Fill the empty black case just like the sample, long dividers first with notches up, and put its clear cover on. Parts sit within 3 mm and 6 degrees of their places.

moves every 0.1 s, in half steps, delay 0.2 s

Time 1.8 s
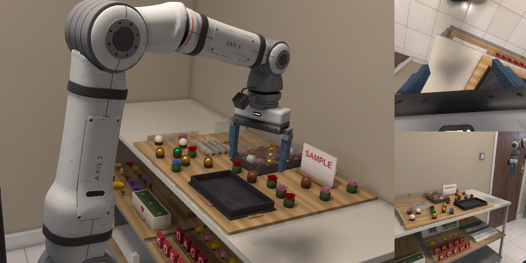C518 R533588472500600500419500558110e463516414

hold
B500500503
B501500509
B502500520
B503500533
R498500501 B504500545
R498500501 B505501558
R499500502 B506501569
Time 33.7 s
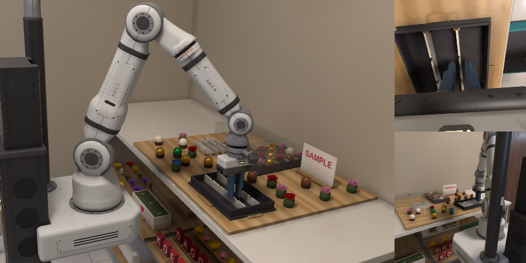C518 R532642543501600500411501454016e463521546

R483494593
R481496604501500502500
R480494606
R479494609
R479494609
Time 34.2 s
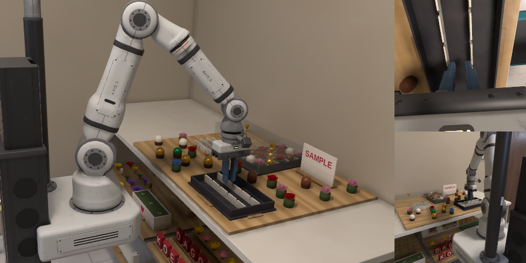C518 R529639560501600499411500454016e458519553

R480496608
R480496608
R480494608
R479494609
R479494609
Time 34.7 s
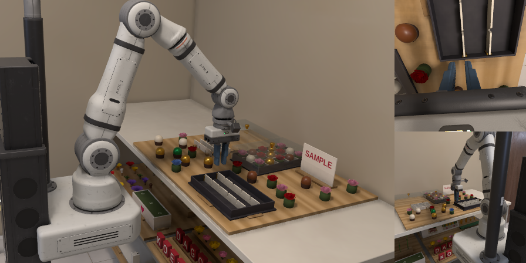C518 R523637592500600499411500454016e458520562

R480494608
R481494610
R481496610502500501500
R480496608
R481498604
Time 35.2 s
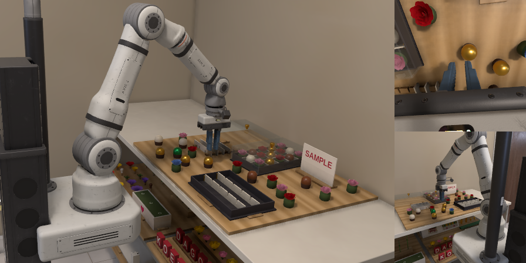C518 R517636622500600499411500454016e459523573

R481500602
R484508583
R491520554
R496522526
R498512509
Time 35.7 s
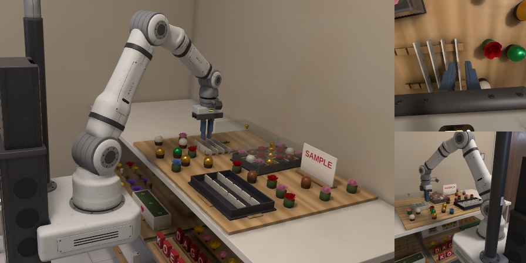C518 R513636649500600499411500454016e462529588

R499502502
hold
hold
R500514500
R500528500
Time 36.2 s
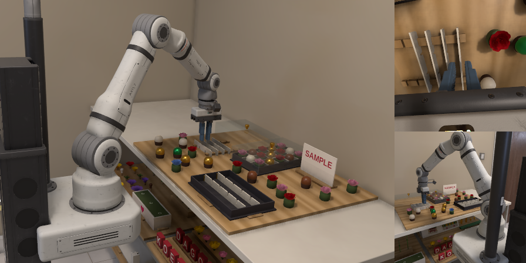C518 R512639652500600499411500454016e463531591

R500534500
R500530500
R500524500
R500520500
R500512500
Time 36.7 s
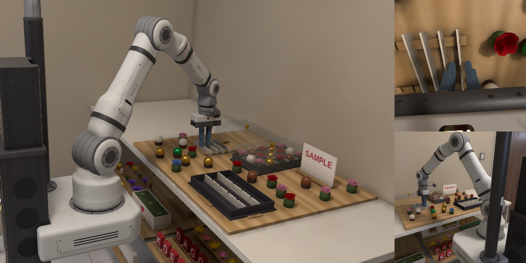C518 R512645652500600499411500454016e465533593

R500504500
hold
hold
R500500500500500500484
hold
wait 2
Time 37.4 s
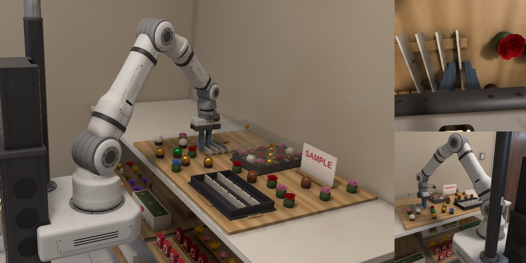C518 R512648653500600500411500454016e466534594

hold
hold
R500488500
R500470500
R501458489502504499500
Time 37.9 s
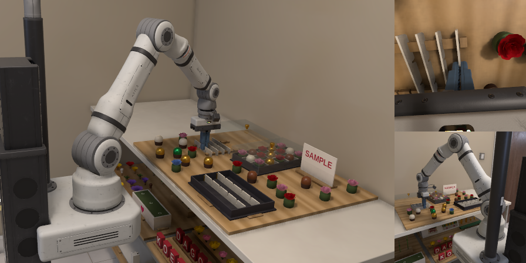C518 R512648653500600499411500454002e466534594

R505454472500510500500
R511458448500520500500
R518468425500530500500
R520480410500536500500
R521488406498538501500
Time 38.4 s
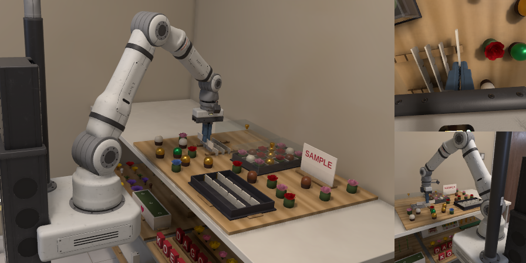C518 R513638647500600500408500461002e463529587

R521494404498538501500
R523498403498538501500
R523498403500538500500
R523500405500538500500
R521500404498540501500
